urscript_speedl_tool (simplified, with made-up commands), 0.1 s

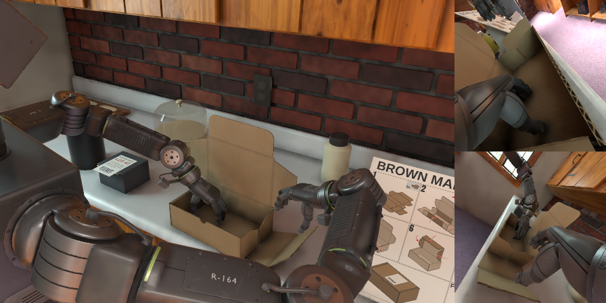R 141 544 731, -24 94 23, -61 -33 72, 60, tips 13 3 104, 18 75 105, 3 76 105, -11 77 102, -23 77 91. L -57 675 904, 0 100 0, -93 0 38, 59, tips 13 -3 104, 18 -75 105, 4 -73 104, -10 -76 102, -23 -77 91. Base. Camera 1589, 0 46 89, 100 0 0

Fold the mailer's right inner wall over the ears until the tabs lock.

right: speedl(in_tool([-0.027, -0.163, 0.000, 0.33, -0.13, 0.19]), a=5)
right: rq_move(95)
right: set_thumb([0.004, 0.073, -0.005])
right: set_index([0.000, -0.036, 0.000])
right: set_middle([0.000, 0.000, 0.000])
right: set_ring([0.000, 0.000, 0.000])
right: set_little([0.000, 0.000, 0.000])
left: speedl(in_tool([0.004, 0.001, 0.002, 0.00, 0.00, 0.00]), a=5)
left: rq_move(116)
left: set_thumb([0.000, 0.026, -0.001])
left: set_index([0.000, -0.018, -0.005])
left: set_middle([0.000, 0.000, 0.000])
left: set_ring([0.000, 0.000, 0.000])
left: set_little([0.000, 0.000, 0.000])
set_base([0.000, 0.000, 0.00])
